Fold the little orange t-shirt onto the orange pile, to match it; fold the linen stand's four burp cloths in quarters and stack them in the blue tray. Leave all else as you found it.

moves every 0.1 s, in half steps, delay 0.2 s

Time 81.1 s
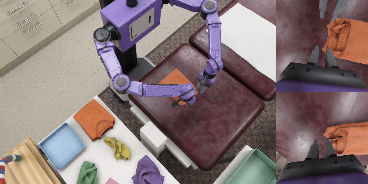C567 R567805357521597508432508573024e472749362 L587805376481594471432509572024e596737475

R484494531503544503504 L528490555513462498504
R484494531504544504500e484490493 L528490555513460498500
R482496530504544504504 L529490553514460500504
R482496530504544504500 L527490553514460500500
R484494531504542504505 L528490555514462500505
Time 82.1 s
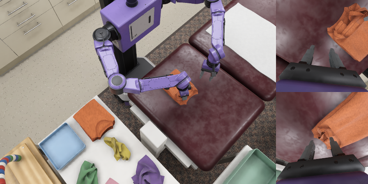C567 R560803370519598501487502599050e467743360 L599801398495598482403500526050e602727491

R492506528501538501500 L516500532510460501500
R494512527501538501500 L510502524509460503500
R495512526500538500500 L510504521509460503500
R495512526500538500500e507496501 L509504520507458501500
R495512526500536500500 L509504520507458501500
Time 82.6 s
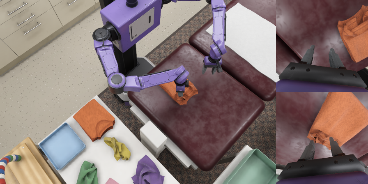C567 R558804376517598497517500599050e467740360 L603800406499599488400499496050e602726494

R495512526500536500500 L509504520506458503500
R495512526500536500500 L510504521506460503500
R495510526500538500500 L509504522506460503500
R495512526500538500500e514496505 L508504521507458501500
R493512524500538500500 L508504521509458503500
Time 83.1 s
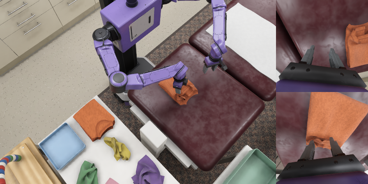C567 R557806381516598492543500590050e470739361 L605801410501600493406498466050e603726496

R493514524501538499500 L509504520509458503500
R493514524500536500500 L509506520507460501500
R496514524500534500500 L509504520506462503500
R499524516500524500500 L506502514504472501500
R506534503
